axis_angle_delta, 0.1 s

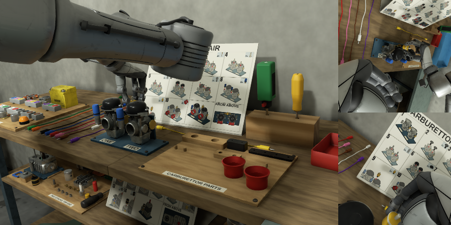R 661 75 940, 3 3 -100, 100 0 3, 17, tips 16 33 134, 26 66 136, 7 66 135, -11 47 60. L 576 361 1159, -58 -80 18, -27 39 88, 22, tips 15 -31 134, 25 -69 136, 6 -70 135, -11 -70 131. Base. Camera -33 -636 1204, 74 60 -30, 61 -79 -8

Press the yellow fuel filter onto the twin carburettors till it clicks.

right position: -0.1 0.0 0.0; rotation: 0.16 0.74 0.65 0.1; gripper: 1.8; thumb: 0.0 0.0 0.0; index: 0.0 0.0 0.0; middle: 0.0 0.0 -0.1; ring: 0.0 0.0 0.0
left position: 0.0 0.0 0.0; gripper: 2.2; thumb: 0.0 0.0 0.1; index: 0.0 0.0 0.0; ring: 0.0 0.0 0.0
base: 0.0 0.0 0.0
